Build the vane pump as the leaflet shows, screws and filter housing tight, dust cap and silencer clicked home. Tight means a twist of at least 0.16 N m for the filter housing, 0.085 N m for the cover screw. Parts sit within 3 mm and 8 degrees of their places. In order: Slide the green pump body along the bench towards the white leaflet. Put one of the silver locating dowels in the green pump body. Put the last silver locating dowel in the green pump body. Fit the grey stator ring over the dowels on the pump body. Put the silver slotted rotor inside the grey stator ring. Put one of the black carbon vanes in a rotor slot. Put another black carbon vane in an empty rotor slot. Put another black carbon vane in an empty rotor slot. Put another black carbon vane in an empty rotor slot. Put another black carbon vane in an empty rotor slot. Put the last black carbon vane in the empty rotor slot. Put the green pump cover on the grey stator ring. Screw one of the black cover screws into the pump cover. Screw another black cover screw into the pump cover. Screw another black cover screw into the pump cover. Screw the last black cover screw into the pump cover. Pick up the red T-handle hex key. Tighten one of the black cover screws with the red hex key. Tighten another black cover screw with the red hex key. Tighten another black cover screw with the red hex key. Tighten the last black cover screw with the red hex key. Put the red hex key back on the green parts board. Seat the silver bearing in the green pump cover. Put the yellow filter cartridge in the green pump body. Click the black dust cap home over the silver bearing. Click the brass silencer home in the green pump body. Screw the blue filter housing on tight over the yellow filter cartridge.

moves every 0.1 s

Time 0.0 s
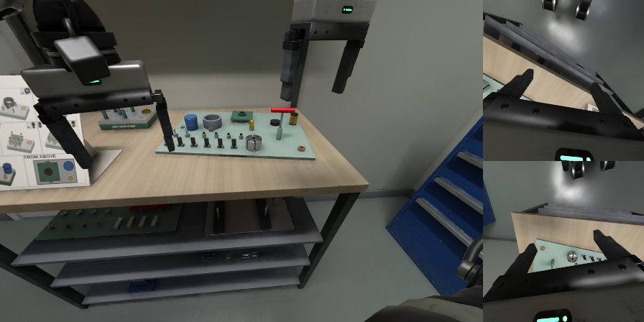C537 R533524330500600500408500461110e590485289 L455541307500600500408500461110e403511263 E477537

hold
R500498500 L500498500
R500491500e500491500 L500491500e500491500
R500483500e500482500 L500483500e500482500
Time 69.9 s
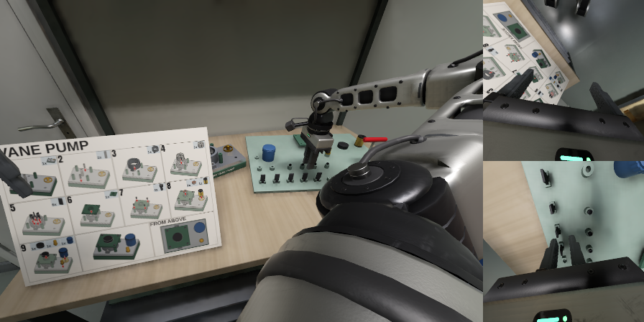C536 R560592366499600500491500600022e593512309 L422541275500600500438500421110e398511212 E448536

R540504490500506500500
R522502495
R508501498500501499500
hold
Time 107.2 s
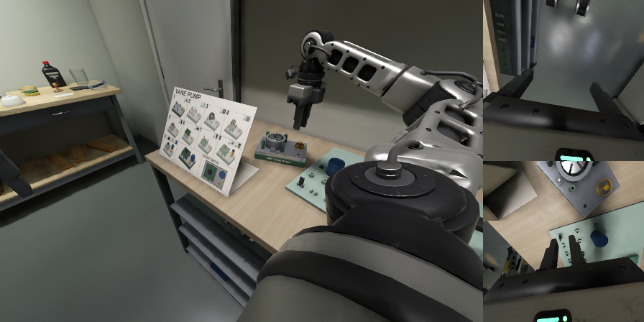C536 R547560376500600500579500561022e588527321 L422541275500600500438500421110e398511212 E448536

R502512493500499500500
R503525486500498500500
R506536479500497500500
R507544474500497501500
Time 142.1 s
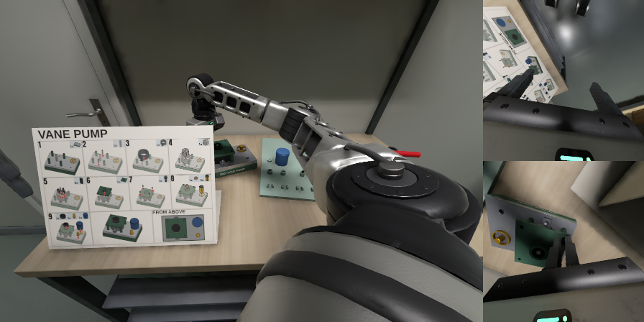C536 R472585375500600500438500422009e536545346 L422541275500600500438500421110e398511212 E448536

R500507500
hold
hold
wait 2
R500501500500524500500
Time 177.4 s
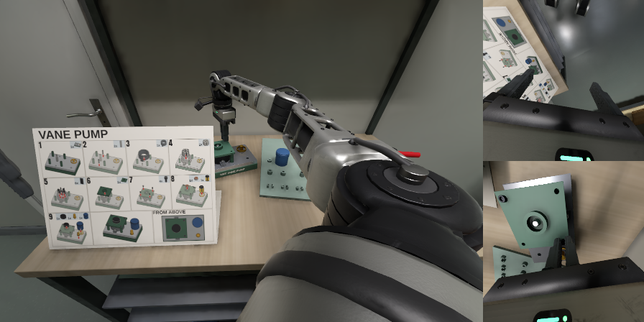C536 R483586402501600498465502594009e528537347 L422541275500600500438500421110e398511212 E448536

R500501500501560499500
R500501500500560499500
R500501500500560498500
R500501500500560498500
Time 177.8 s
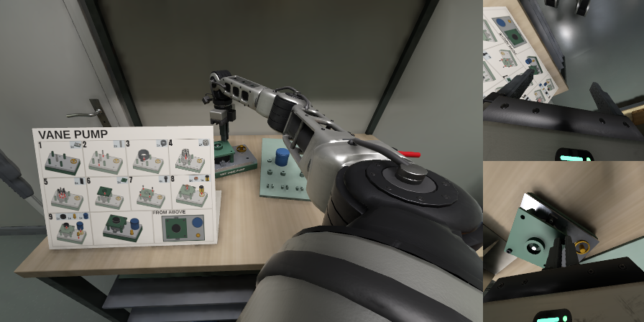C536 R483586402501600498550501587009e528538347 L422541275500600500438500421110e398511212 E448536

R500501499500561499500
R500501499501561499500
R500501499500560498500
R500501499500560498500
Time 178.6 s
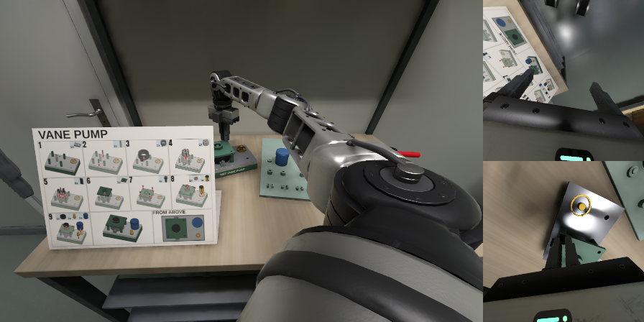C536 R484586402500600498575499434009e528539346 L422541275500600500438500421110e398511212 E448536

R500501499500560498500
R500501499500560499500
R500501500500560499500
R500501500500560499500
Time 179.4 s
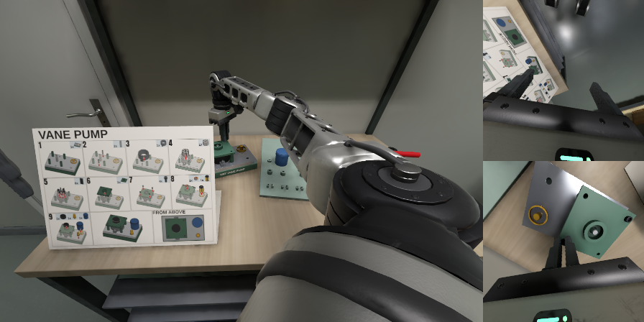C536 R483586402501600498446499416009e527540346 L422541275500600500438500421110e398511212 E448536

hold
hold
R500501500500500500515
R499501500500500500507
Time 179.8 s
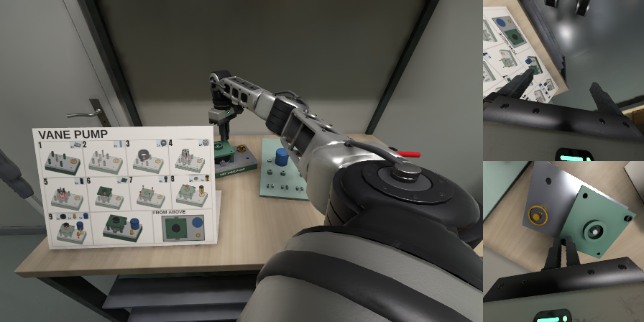C536 R484586402501600498446499416022e527540346 L422541275500600500438500421110e398511212 E448536

hold
R500500500
R501500500500486501500
R500500501501463501500
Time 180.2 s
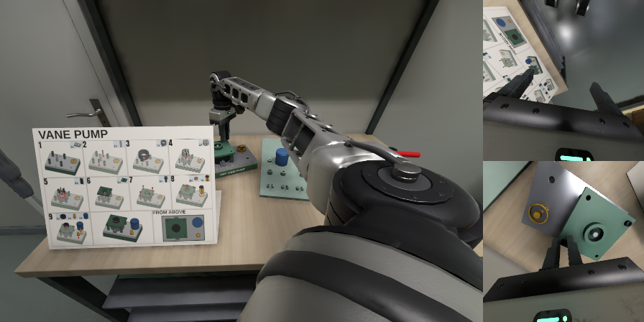C536 R484586402501600498459499409016e527540346 L422541275500600500438500421110e398511212 E448536

R500500501502446501500
R499499500501440501500
R500500500500439500500
R500500500500440500500
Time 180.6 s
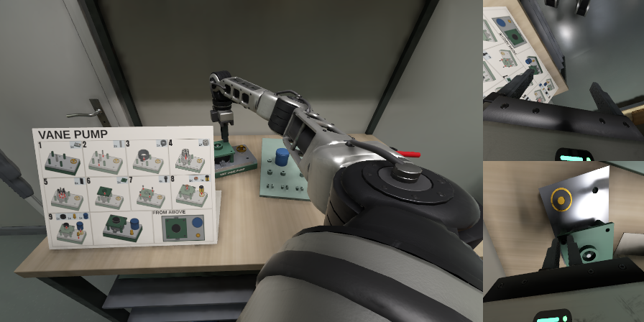C536 R483586402500600500543500410016e529540346 L422541275500600500438500421110e398511212 E448536

R500500500500440500500
R500499500500440501500
R500500500500439500500
R500500500500439500500
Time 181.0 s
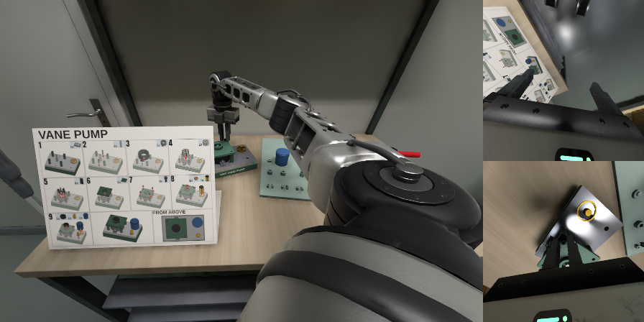C536 R483586402500600500597500476016e529539347 L422541275500600500438500421110e398511212 E448536

R500500500500440500500
R500500500500440500500
R500500500500439500500
R500500500500439500500
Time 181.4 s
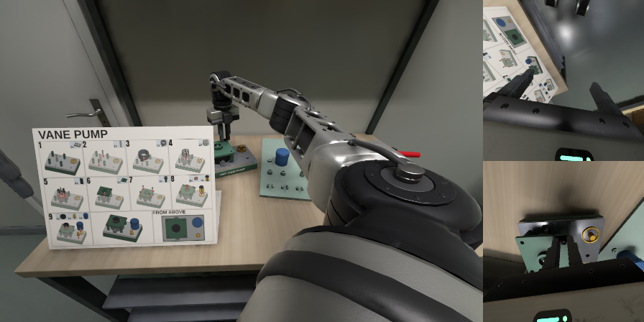C536 R483586402500600500580500560016e529539347 L422541275500600500438500421110e398511212 E448536

R500500500500440500500
R500500500499440500500
R500500500499440500500
R500500500500439501500
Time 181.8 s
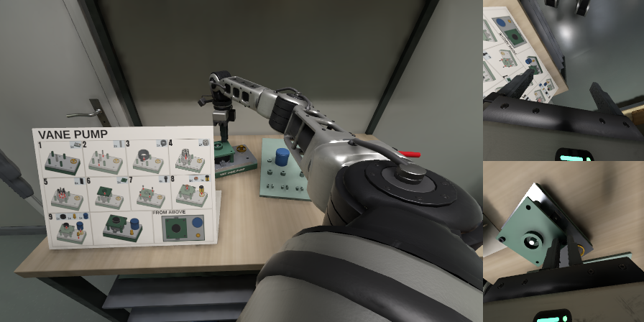C536 R483586402500600499505500600016e529538347 L422541275500600500438500421110e398511212 E448536

R500500500500439501500
R501500500500440500500
R500500500500440500500
R500500500500440500500
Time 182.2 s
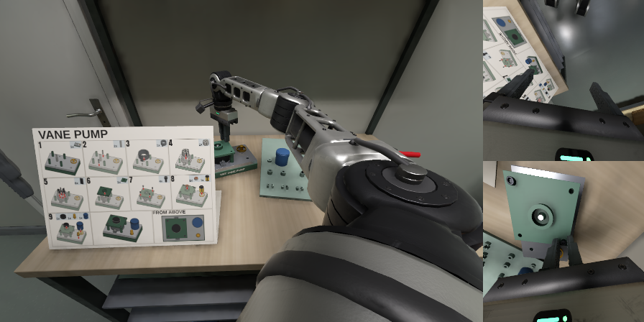C536 R483586402500600500426500567016e529538347 L422541275500600500438500421110e398511212 E448536

R500500500500439500500
R500500500500439500500
R500500500500440500500
R500500500500440500500
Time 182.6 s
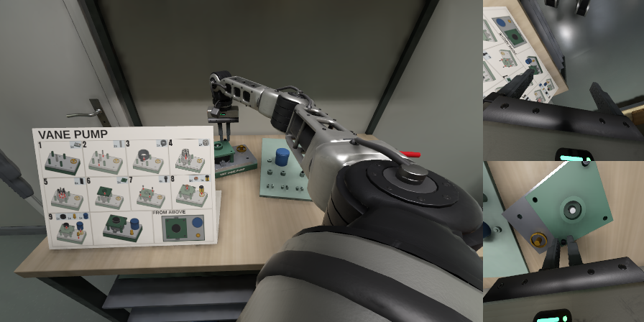C536 R484586402500600500401500485016e530538347 L422541275500600500438500421110e398511212 E448536

R500500500500453500500
R500500500500476500500
hold
hold
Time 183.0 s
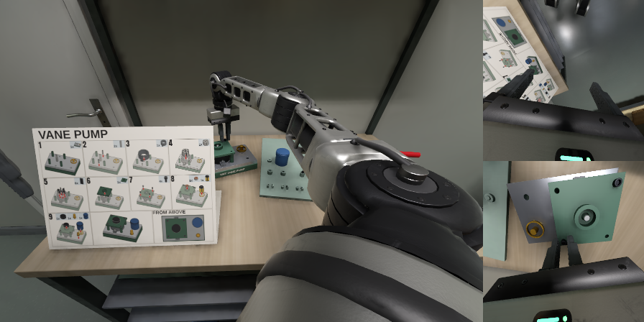C536 R484586402500600500411500455016e530537347 L422541275500600500438500421110e398511212 E448536

hold
hold
R499500500500500500485
hold
hold
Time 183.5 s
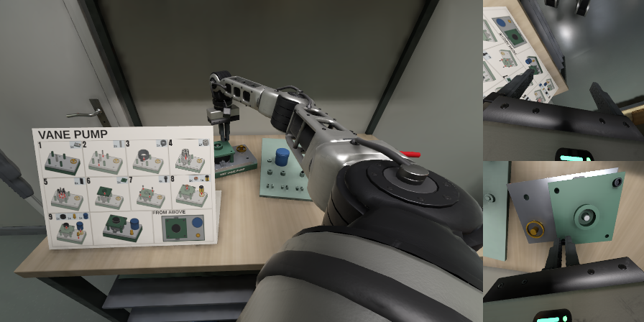C536 R483586402500600500411500455009e529537347 L422541275500600500438500421110e398511212 E448536

hold
R500500501500513500500
R500500501500536500500
R500500501500554500500
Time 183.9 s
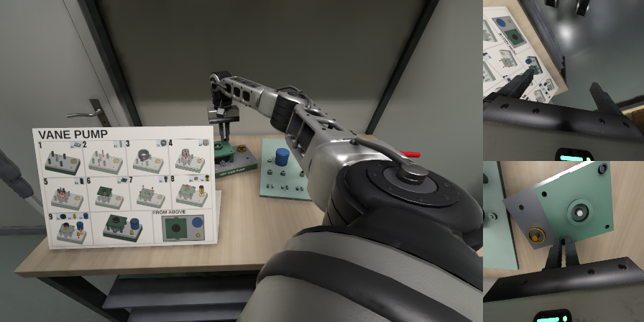C536 R483586402500600500401500486009e529538347 L422541275500600500438500421110e398511212 E448536

R499500501500560500500
R500500501500561500500
R500500501500561500500
R500500501500561500500
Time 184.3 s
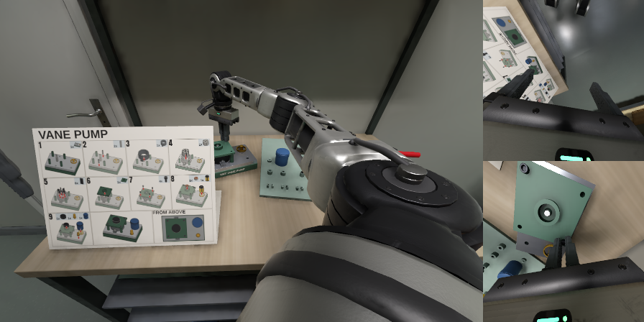C536 R483586402500600499427501568009e529538347 L422541275500600500438500421110e398511212 E448536

R500500501501561500500
R500500500501561499500
R500500500500561500500
R500500500500560500500e501498500
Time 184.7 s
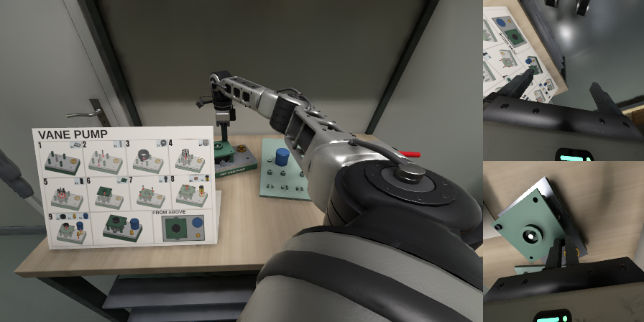C536 R483586402500600500506500600009e529539347 L422541275500600500438500421110e398511212 E448536

R500500500500560500500
R500500500500560500500
R500500500500560500500
R500500500500560500500
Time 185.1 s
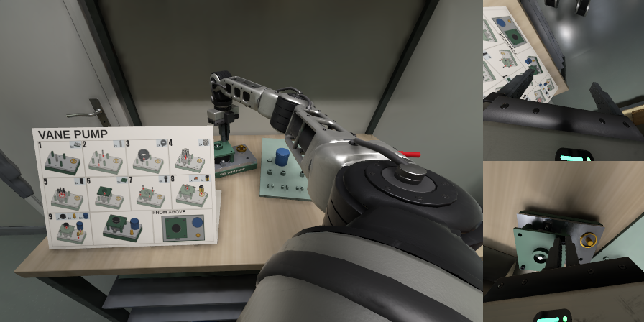C536 R483586402500600500581500559009e529538347 L422541275500600500438500421110e398511212 E448536

R500500500500560500500
R500500500500560500500
R500500500500561500500
R500500500500561500500
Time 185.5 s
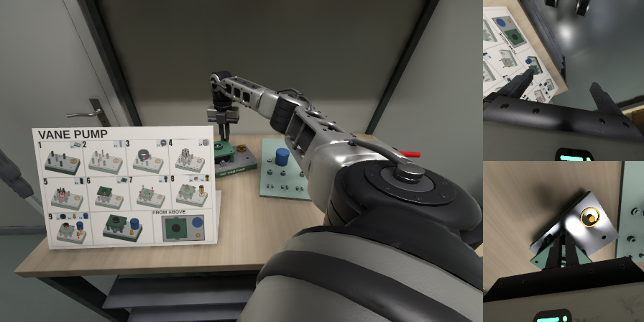C536 R483586402500600500597500475009e529539347 L422541275500600500438500421110e398511212 E448536

R500500500500560500500
R499500500500560500500
R499500500500560500500
R499500500500560500500
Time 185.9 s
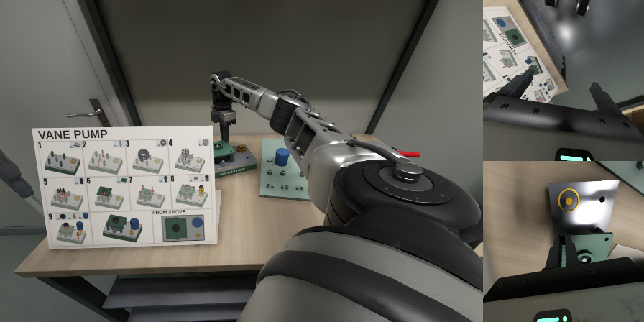C536 R483586402500600500542500409009e529539347 L422541275500600500438500421110e398511212 E448536

R499500500500560500500
R499500500500560500500
R499500500500560500500
R499500500500547500500
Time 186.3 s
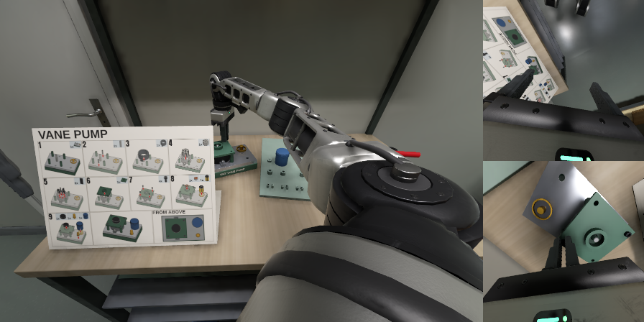C536 R483586402500600500459500409009e529540346 L422541275500600500438500421110e398511212 E448536

R499500500500524500500
hold
hold
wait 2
R499500500500500500515
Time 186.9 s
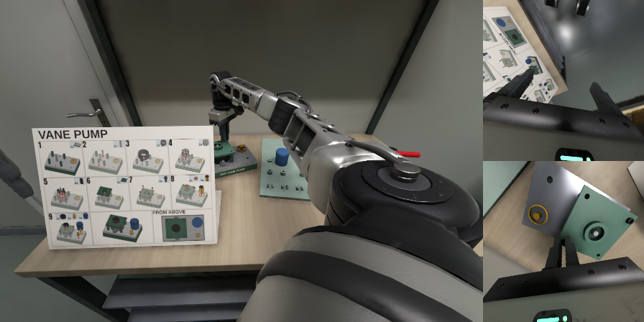C536 R483586402501600500448500415009e529540346 L422541275500600500438500421110e398511212 E448536

R499500500500500500506
hold
hold
R501500501500486500500
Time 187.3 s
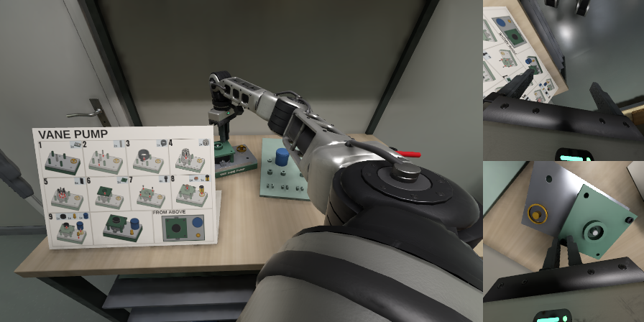C536 R483586402501600500448500415015e528540346 L422541275500600500438500421110e398511212 E448536

R501500501500463501500
R500500500499446501500
R500500500500441500500
R500500500500440500500
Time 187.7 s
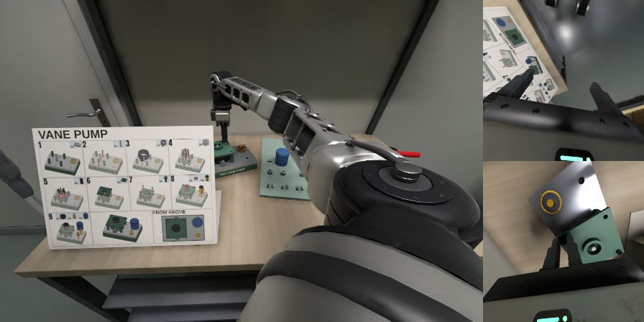C536 R483586402500600499513499401015e528540346 L422541275500600500438500421110e398511212 E448536

R500499500500439500500
R500499500500439500500
R500500500500439500500
R500500500500440500500
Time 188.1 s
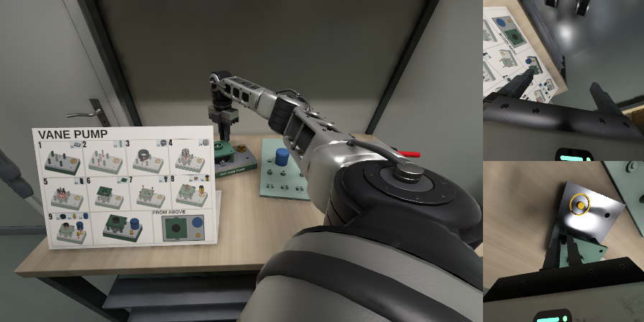C536 R483586402500600499585499448015e528539347 L422541275500600500438500421110e398511212 E448536

R500500500500440501500
R500500500500439501500
R500500500500439500500
R500500500500440500500
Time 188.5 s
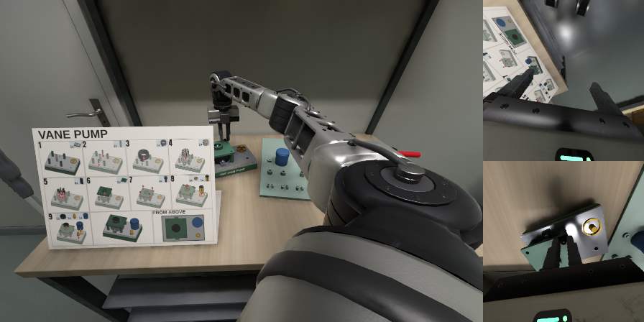C536 R483586402500600500594500533015e529539347 L422541275500600500438500421110e398511212 E448536

R500500500500440500500
R500500500500440501500
R500500500500439501500
R500500500500439500500
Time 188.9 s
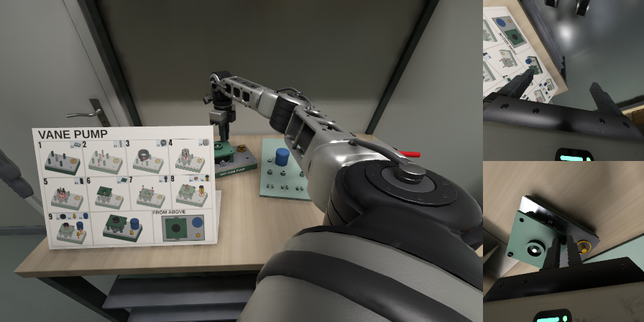C536 R483586402500600500535500594015e529538347 L422541275500600500438500421110e398511212 E448536

R500499500500440500500
R500499500500440500500
R500500500500440500500
R500501500500439500500
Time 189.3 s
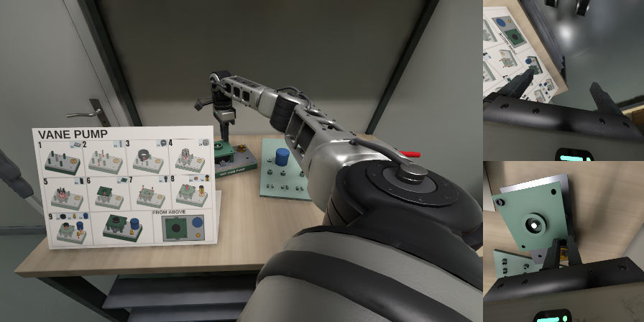C536 R483586402500600500450500586015e529538347 L422541275500600500438500421110e398511212 E448536

R500500500500439500500
R500500500500440500500
R500500500500440500500
R500500500499439500500
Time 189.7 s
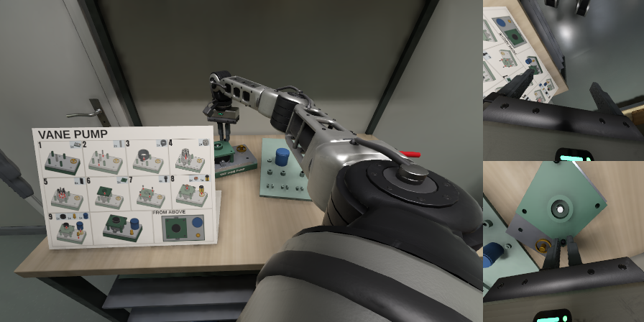C536 R483586402500600500401500516015e529538347 L422541275500600500438500421110e398511212 E448536

R500500500499439500500
R500500500500453500500
R500500500500476500500
hold
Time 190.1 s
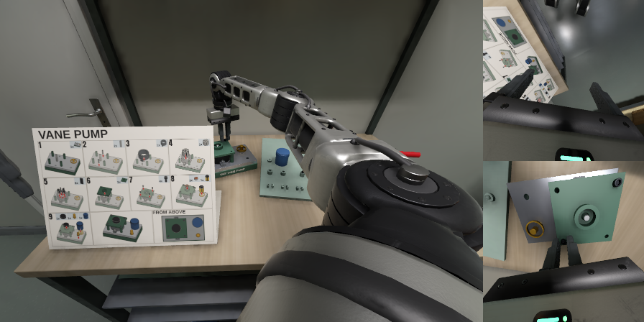C536 R483586402500600500412500452015e529537347 L422541275500600500438500421110e398511212 E448536

hold
hold
hold
R500499500500500500485
hold
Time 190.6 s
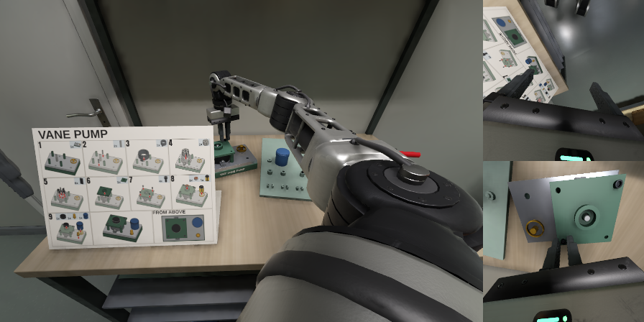C536 R483586402501600499412500452009e529537347 L422541275500600500438500421110e398511212 E448536

hold
R500500500
R500500500500514501500
R500500500500537500500
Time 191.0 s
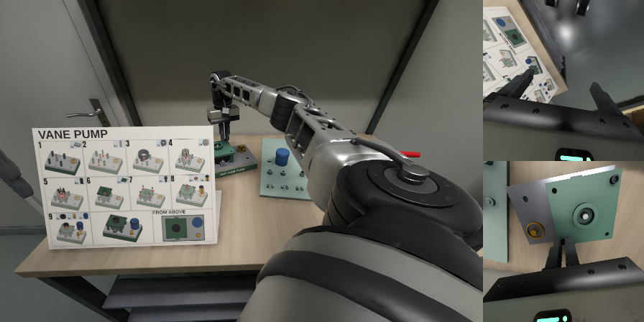C536 R483586402500600499406500465009e529537347 L422541275500600500438500421110e398511212 E448536

R500500500500554500500
R500500500500560500500
R500500500500560500500
R500500500500560499500
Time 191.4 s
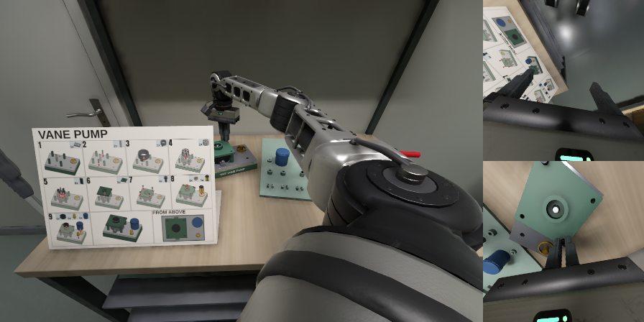C536 R483586402500600499413500549009e529538347 L422541275500600500438500421110e398511212 E448536

R500500500500561499500
R500500500500561500500
R500500500500560500500
R500500500500560500500
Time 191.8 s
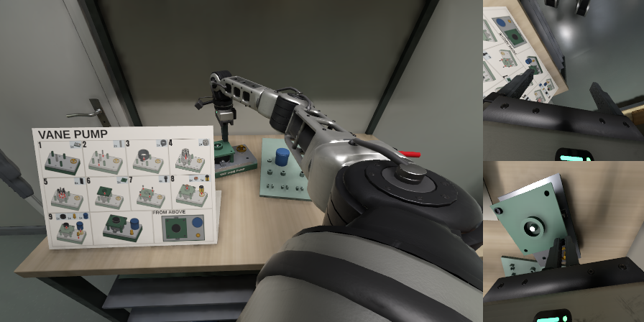C536 R484586402500600499482501598009e529538347 L422541275500600500438500421110e398511212 E448536

R500500500500561499500
R500500500500561499500
R500500500500561499500
R500500500501560500500e502498501
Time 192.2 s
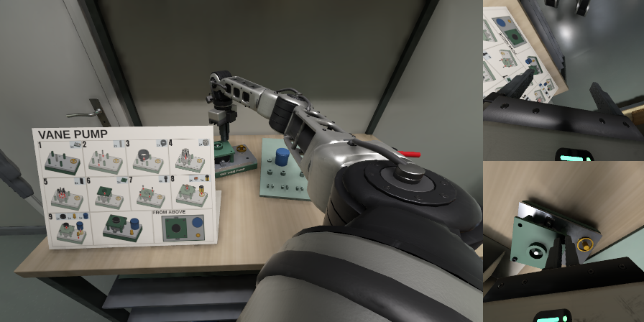C536 R484586402500600499566501576009e529539347 L422541275500600500438500421110e398511212 E448536

R500500500501560500500
R500500500500561500500
R500500500500561499500
R500500500500560499500
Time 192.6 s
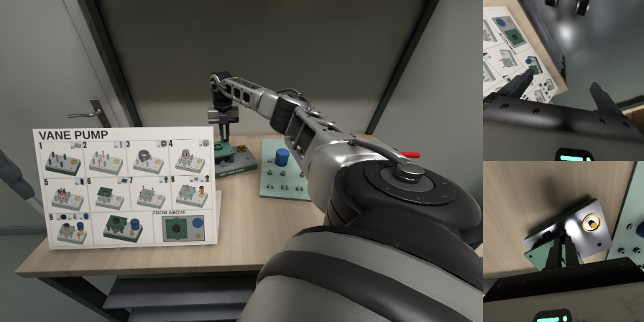C536 R483586402500600500600500497009e529539347 L422542275500600500438500421110e398511212 E448536

R500500500500560500500
R500500500500561500500
R500500500500561500500
R500500500500561500500
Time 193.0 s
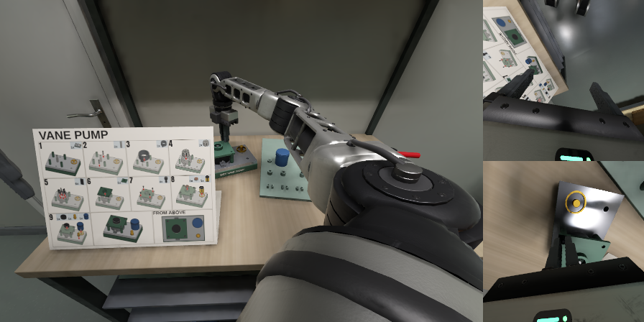C536 R483586402500600500561500421009e529540346 L422542275500600500438500421110e398511212 E448536

R500500500500560500500
R500500500500560500500
R500500500500561500500
R500500500500561500500
